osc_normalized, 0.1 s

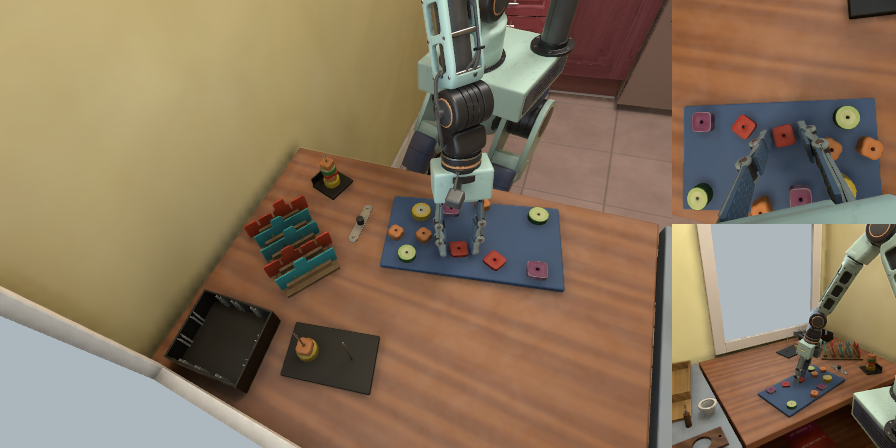R 421 222 37, 20 18 -96, 65 -76 -1, 47. Base. Camera 794 404 689, -32 -51 -80, -67 72 -19

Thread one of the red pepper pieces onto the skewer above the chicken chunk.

[0.000, 0.000, 0.000, 0.000, 0.000, 0.000, 0.58, 0.000, 0.000, 0.000]
